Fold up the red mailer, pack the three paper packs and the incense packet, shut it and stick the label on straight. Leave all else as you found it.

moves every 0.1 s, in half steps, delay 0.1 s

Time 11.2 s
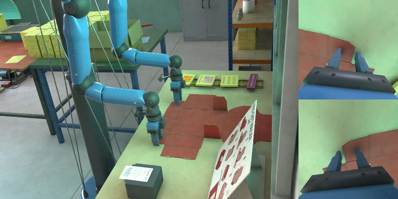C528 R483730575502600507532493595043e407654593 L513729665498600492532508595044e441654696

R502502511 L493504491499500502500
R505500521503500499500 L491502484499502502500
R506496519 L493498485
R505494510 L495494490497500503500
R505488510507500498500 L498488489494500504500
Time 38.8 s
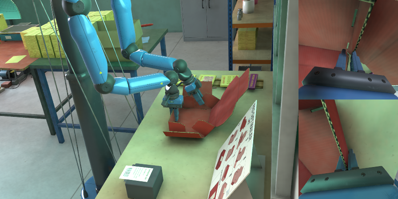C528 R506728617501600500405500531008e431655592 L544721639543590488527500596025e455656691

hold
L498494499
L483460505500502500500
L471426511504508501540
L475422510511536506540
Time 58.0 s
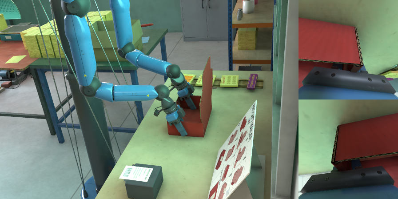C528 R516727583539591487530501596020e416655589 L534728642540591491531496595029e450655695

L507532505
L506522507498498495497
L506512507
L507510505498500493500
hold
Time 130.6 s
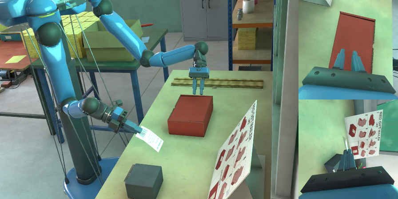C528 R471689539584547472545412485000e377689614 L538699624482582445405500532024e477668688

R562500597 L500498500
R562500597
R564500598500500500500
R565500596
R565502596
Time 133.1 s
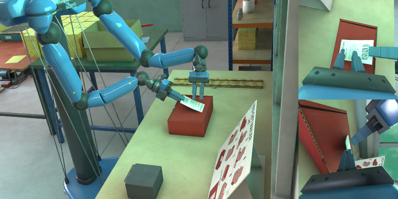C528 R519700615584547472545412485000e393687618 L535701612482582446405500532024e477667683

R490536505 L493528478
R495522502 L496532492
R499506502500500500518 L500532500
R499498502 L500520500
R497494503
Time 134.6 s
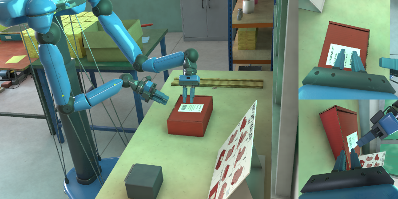C528 R499703621584547472545412485018e374689615 L522703611483582445405501531024e468673684

L489532502
L497532501
L497520501
hold
hold
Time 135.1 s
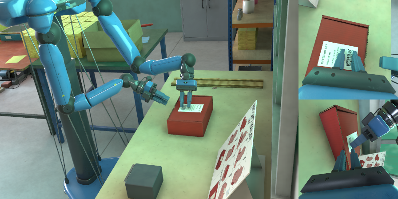C528 R499703621584547472545412485018e375689615 L519709612483582445405501531025e464676686

L500506500
hold
R498498495500500500540 L499500502502500501540
R488486468500500500540 L503470514502500501540
R475472440500500500540 L508438531499500497540
R468466429500500500540 L517438553497500490538
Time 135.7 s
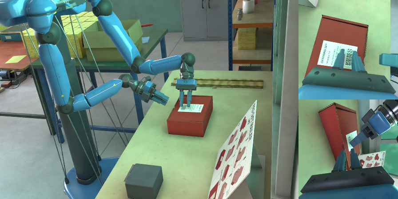C528 R498702618584547472545412485024e373689615 L520706613482582446405500531033e464676687

R468464429500502500532 L520456573495500483500
R470464430 L524464581494502481500
R471468428 L525468584494502483500
R471468428 L527470584494500483500
R472468432 L525470584494500483500
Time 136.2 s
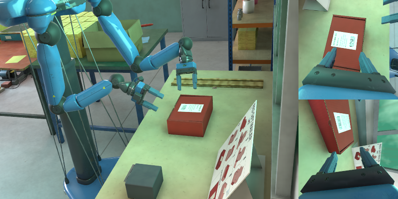C528 R489692598584547472545412485070e364688615 L526693633494581442406516531071e462679695

R483480458 L524468581494500483500
R494494487 L523468577495500483500
L514480548498500489500
hold
hold
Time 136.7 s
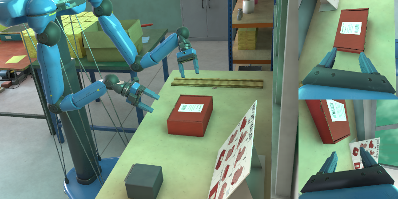C528 R485688589584547472545412485070e362688617 L532685653506578437410531530071e461681704

R501500498
hold
hold
hold
hold
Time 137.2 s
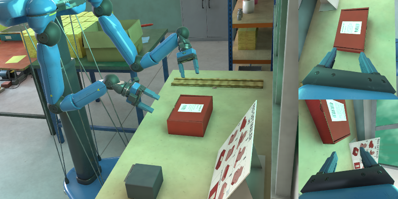C528 R486688589583547472545412485070e362688617 L532685652506578438410531530071e461681703

hold
L500500500
hold
hold
hold
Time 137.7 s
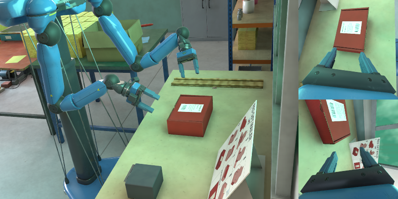C528 R486688589583547472545412485070e362688617 L532685652506578438410531530071e461681703

hold
hold
hold
hold
hold
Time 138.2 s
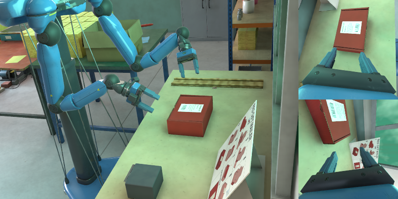C528 R486688589583547472545412485070e362688617 L532685653506578438410531530071e461681704

done
